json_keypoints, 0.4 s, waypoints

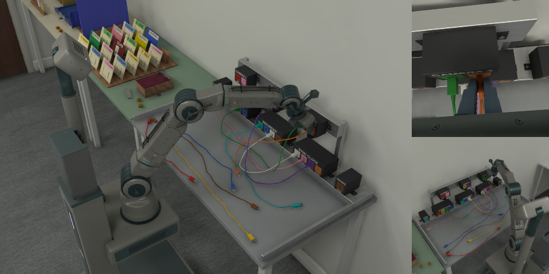R 692 -243 229, 53 0 -85, 0 -100 0, 9. Base. Camera -368 -1210 1279, 41 67 -62, 84 -54 -2
{"arm": {"points": [628.5, -243.6, 330.5, 691.7, -228.6, 228.5, 691.8, -257.8, 228.5]}, "base": [0.0, 0.0, 0.000]}

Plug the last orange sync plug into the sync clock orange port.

{"arm": {"points": [627.8, -243.8, 330.0, 691.6, -223.1, 228.6, 691.9, -263.3, 228.5]}, "base": [0.0, 0.0, -0.001]}
